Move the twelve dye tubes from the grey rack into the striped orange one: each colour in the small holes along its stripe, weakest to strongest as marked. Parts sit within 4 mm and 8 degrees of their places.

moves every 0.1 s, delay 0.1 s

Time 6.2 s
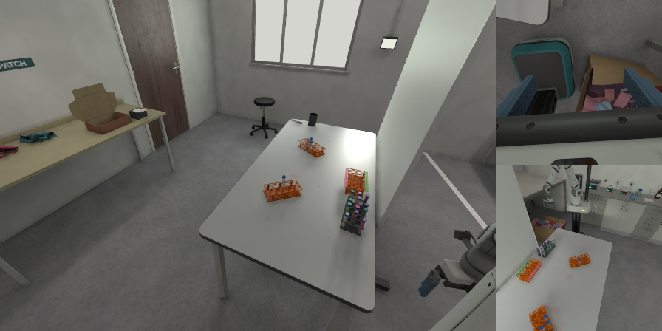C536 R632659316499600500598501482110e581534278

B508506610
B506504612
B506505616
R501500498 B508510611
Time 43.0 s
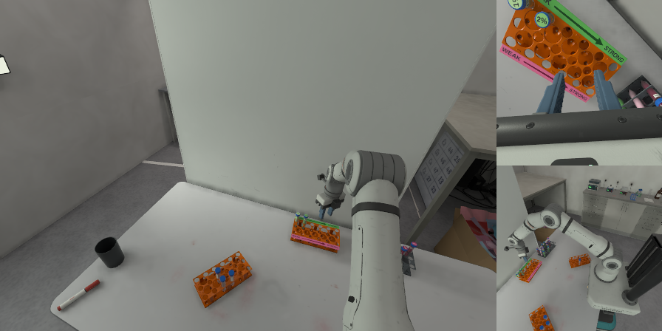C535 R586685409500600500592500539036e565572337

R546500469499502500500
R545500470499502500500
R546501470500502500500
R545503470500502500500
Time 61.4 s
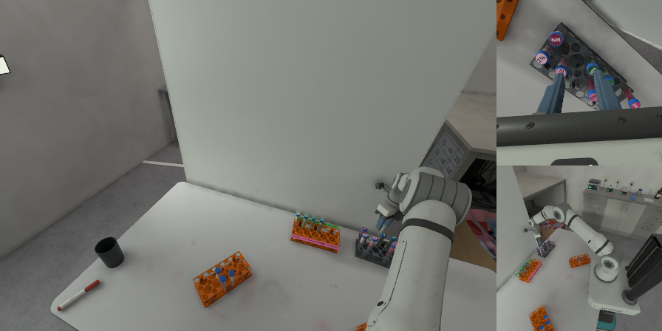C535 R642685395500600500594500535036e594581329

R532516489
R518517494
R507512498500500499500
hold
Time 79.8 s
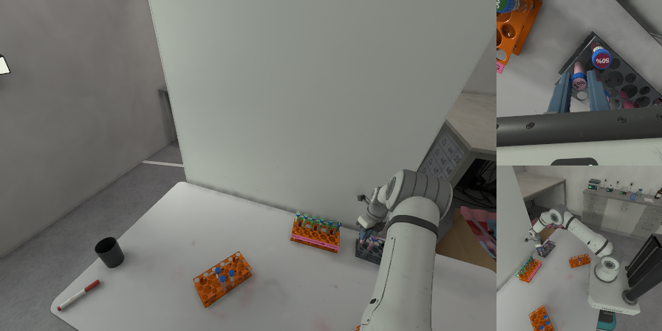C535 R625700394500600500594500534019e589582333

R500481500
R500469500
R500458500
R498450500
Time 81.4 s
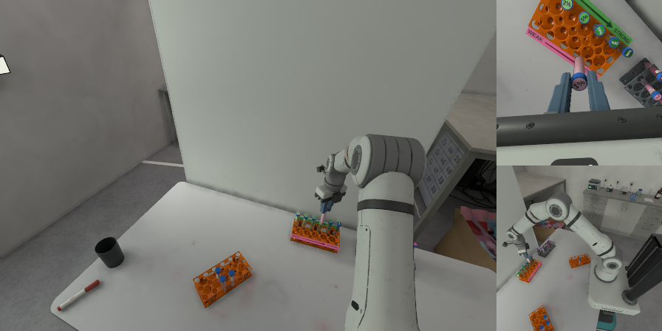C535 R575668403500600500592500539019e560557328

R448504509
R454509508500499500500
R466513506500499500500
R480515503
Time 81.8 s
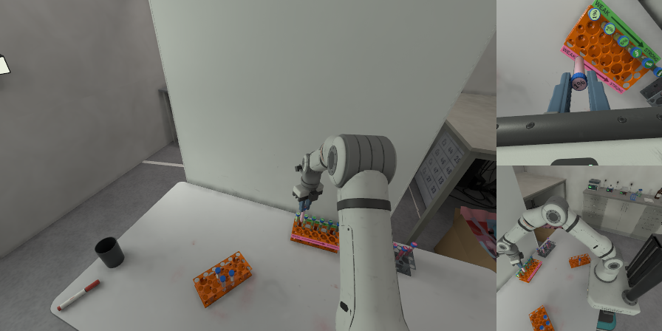C535 R556671406500600500592500540019e550558330

R492511501
R498506500
hold
hold
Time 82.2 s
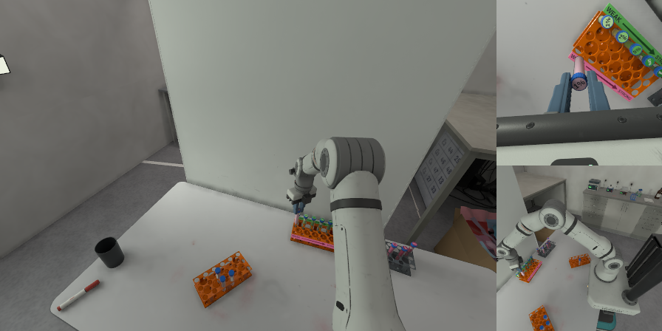C535 R552675407500600500591500541019e547561332

hold
R501507500
R501517499
R501528499
R501534499
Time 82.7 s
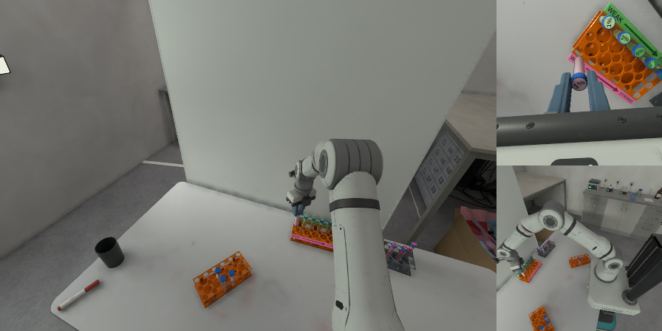C535 R552679407500600500591500541019e548562334

R500537499
R500536499
R500531500
R500525500
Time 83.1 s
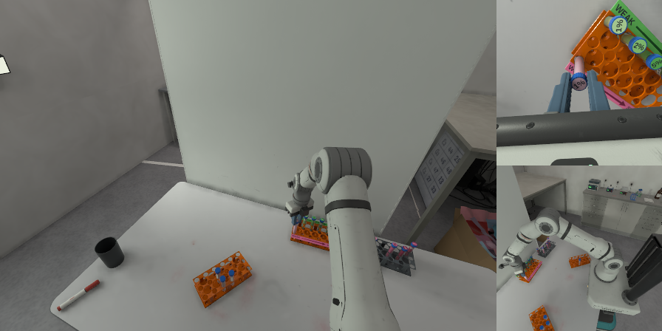C535 R552693406500600500591500541019e548570339

R500517500
R500511500
R500505500
R500502500
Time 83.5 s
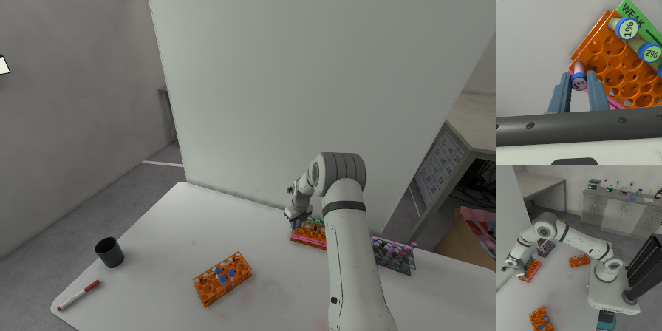C535 R552700407500600500591500541019e548575342

hold
hold
hold
hold
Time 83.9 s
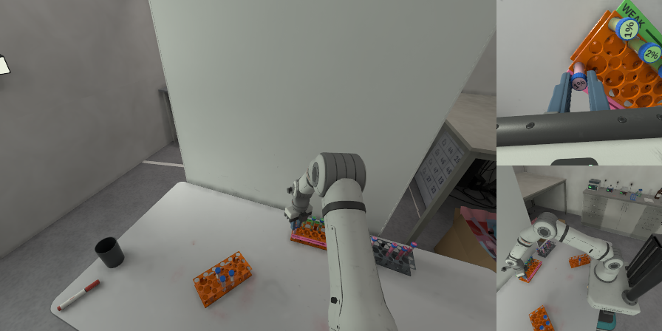C535 R552700407500600500591500541019e548575342

R500501500500500500517
hold
hold
hold
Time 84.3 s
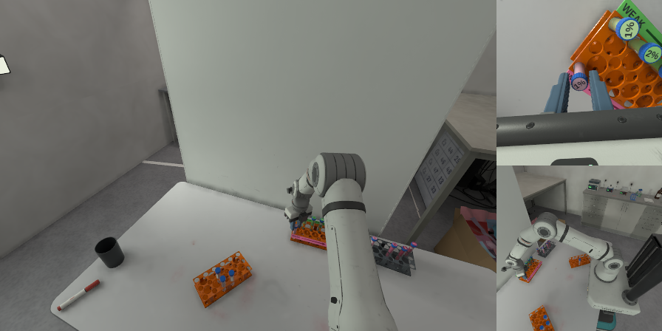C535 R552701407500600500591500541029e548575342

hold
hold
R500497500
R500490500
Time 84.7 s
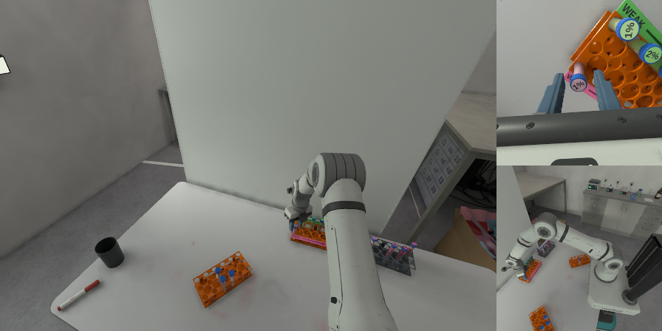C535 R552701407500600500591500541036e548575342

R502480499
R508468498
R519464495
R536470493
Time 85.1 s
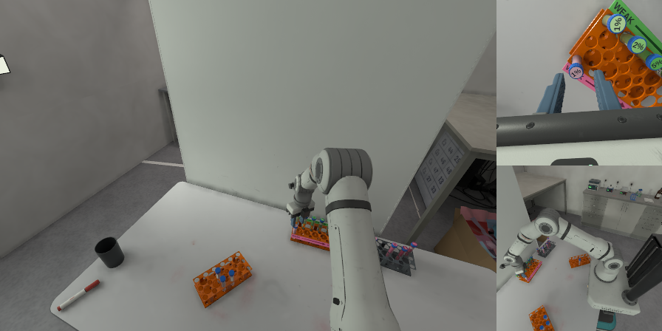C535 R554691406500600500591500541036e549571339

R549482490500501500500
R556492489500502500500
R557497488
R557499488500501500500
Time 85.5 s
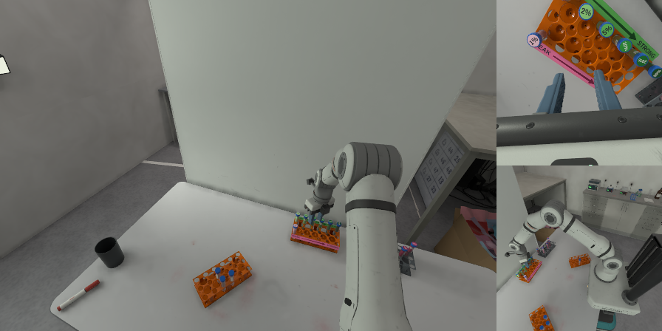C535 R573685402500600500592500539036e558565334

R558500488500502500500
R558500488
R557500488499502499500
R557500488
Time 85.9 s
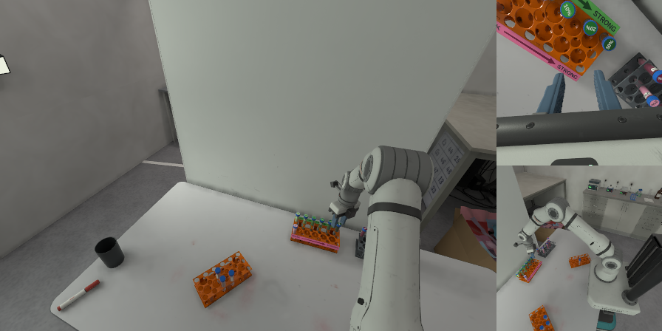C535 R597685398499600500593501537036e570566331

R557501488500501499500
R557501488500501500500
R554504488500502500500
R549509490
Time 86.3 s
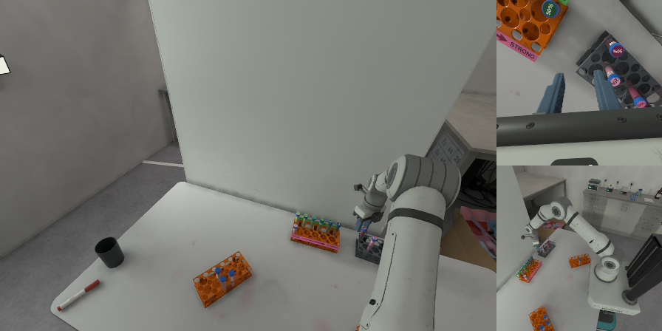C535 R619685393499600500593501536036e582570329

R538514492500501499500
R524516495500501499500
R511514498
hold
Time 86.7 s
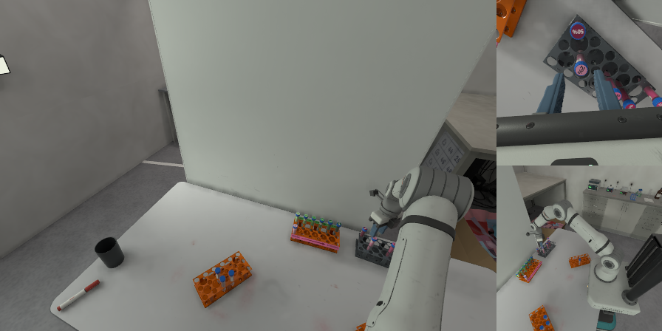C535 R633691390500600500594501534036e591576328

hold
hold
hold
R500506500
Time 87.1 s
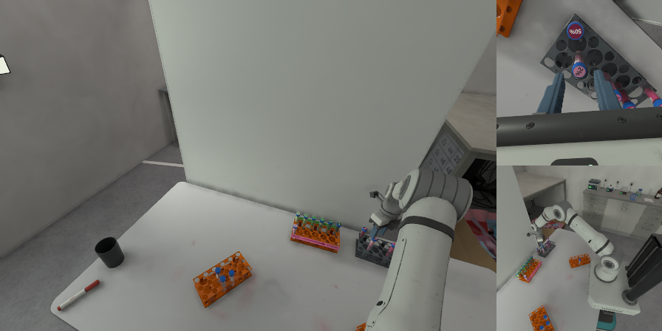C535 R633692390500600500594500534036e592578328

R500512500
R500517500
R500517500
R499514499
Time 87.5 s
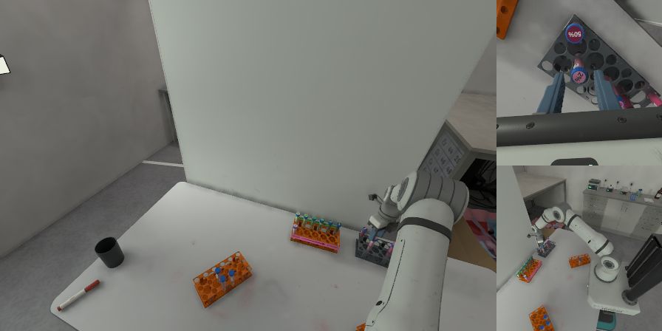C535 R633697390500600500594500534036e593580329

R499510499
hold
R500502500
hold
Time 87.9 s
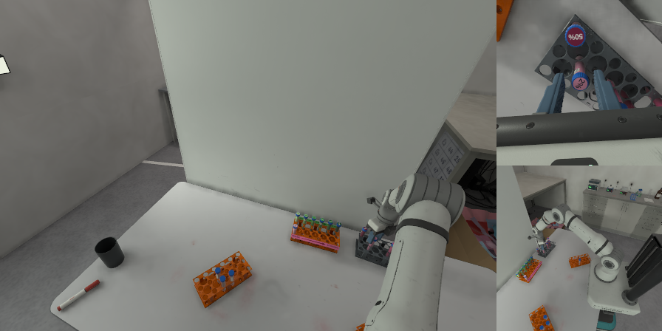C535 R633700390500600500594500534036e593583330

hold
hold
R500500500500500500479
hold
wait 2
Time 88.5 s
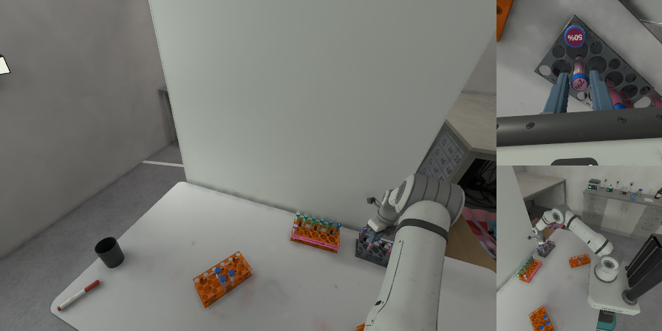C535 R633700390500600500594500534021e593583330

hold
hold
R500496500500500500495
R500491500
R500481499
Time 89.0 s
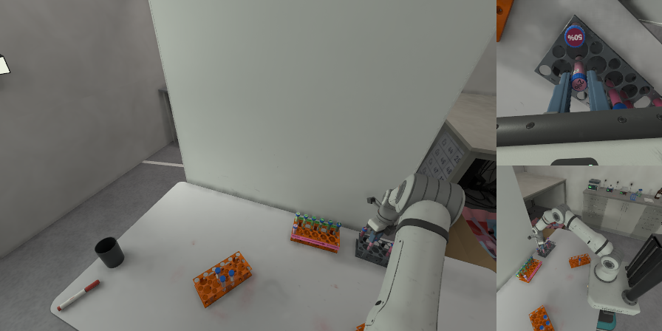C535 R633699390500600500594500534019e593583330

R500470499
R500459500
R499450501
R491449502
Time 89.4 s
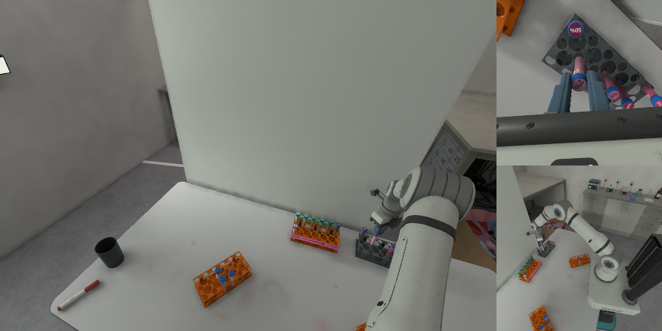C535 R633687390500600500594500534019e592576328

R478453504500499500500
R463465507
R453477509500499500500
R447489510500498501500
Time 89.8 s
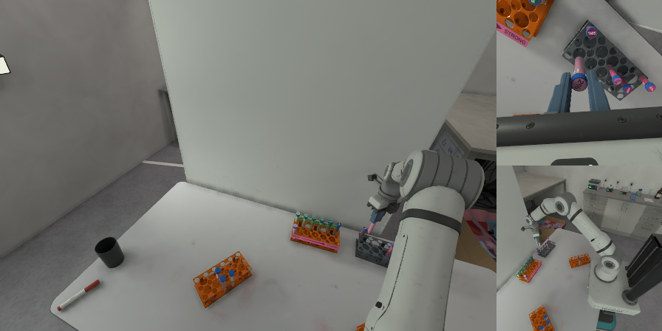C535 R623670392500600500594500535019e584564324

R445496510
R444499510500498501500
R444500510
R445500510500499500500
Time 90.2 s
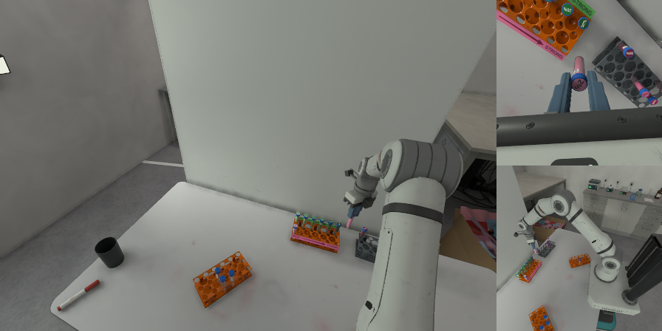C535 R601668396500600500593500537019e573559324

R445500510500499500500
R445500510500498500500
R445500510
R448504510500498501500
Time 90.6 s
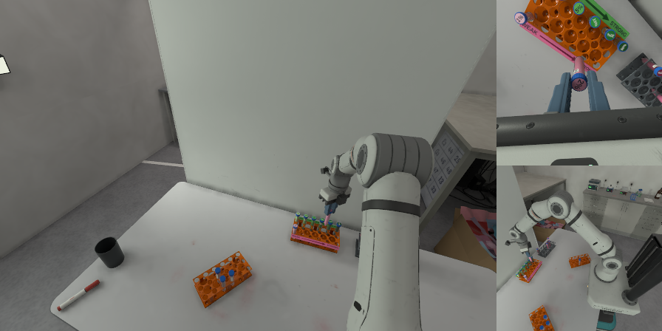C535 R579668400501600500592500539019e562556326

R454509509
R466513506
R480514503500499500500
R492511501
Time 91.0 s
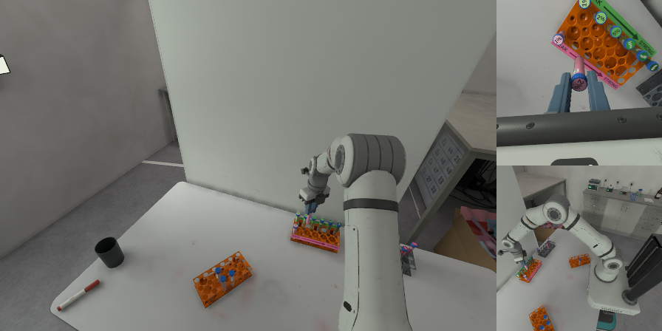C535 R562672403500600500592500540019e553558329

R498506500
hold
hold
hold
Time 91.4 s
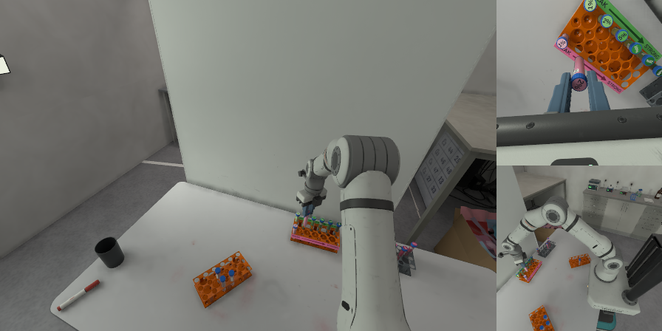C535 R561674403500600500591500541019e552559331

R500508500
R500517500
R500528500
R500535500
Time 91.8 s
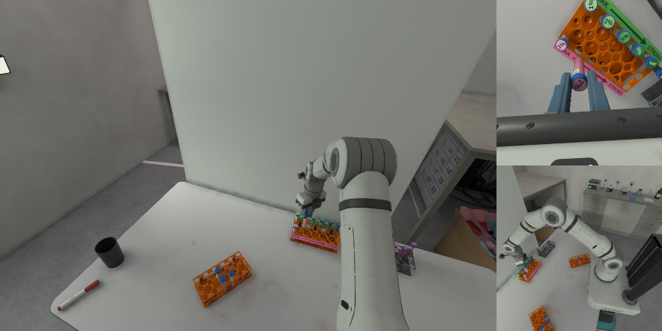C535 R561679404500600500591500541019e552561332

R500537499
R500536499
R500531500
R500525500
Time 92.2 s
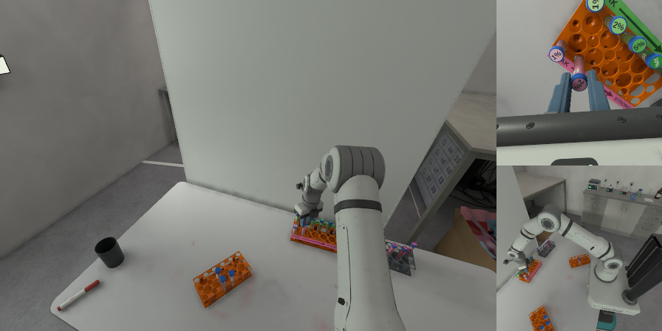C535 R561693403500600500591500541019e553568337

R500517500
R500511500
R500506500
hold
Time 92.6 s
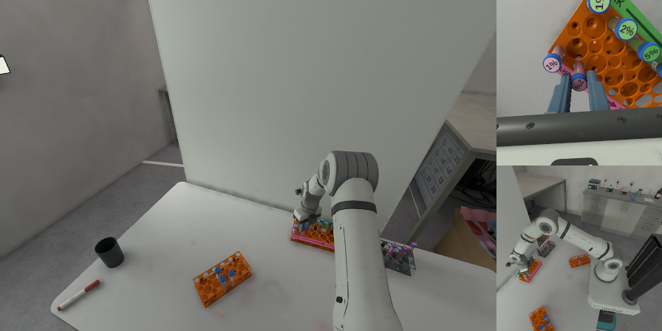C535 R561700404500600500591500541019e553573340

hold
hold
hold
R500499500500500500517
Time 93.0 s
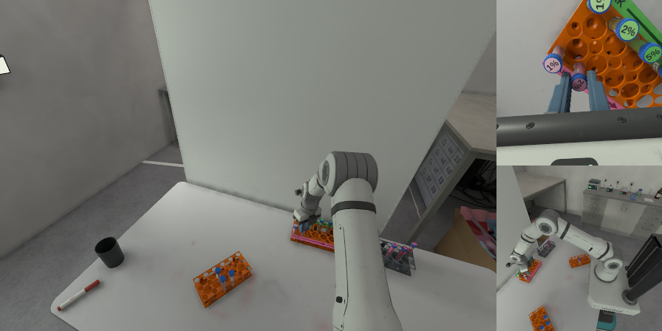C535 R561700403500600500591500541019e553574341

hold
hold
hold
hold
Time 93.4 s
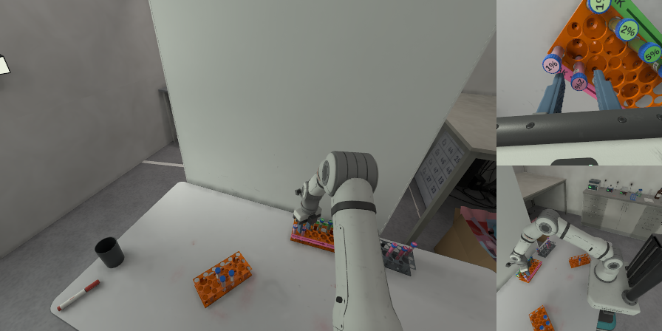C535 R561700404500600500591500541036e553574341

hold
R500496500
R500490500
R503479499
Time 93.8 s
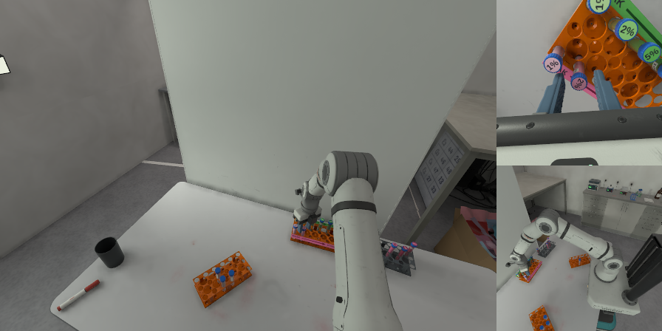C535 R561699404500600500591500541036e553574340

R508468497
R521464495
R537472491500501500500
R549484488
